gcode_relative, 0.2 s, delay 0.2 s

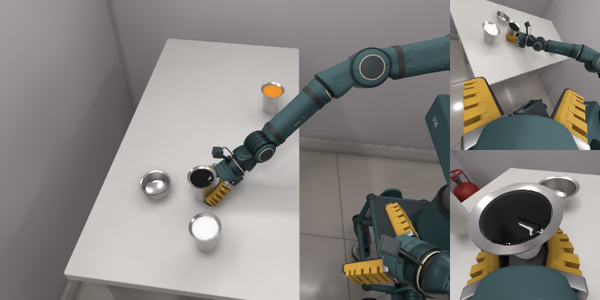R 805 128 23, 71 51 -48, 59 -81 0, 52. L 469 364 279, 49 -66 -56, -52 -74 42, 87. Camera 675 691 840, 8 -66 -75, -99 -13 1

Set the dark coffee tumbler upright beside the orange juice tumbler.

T1 G91 G1 X0.1 Y0.1 Z10.9 A0.0 B0.0 C0.0 S37.7
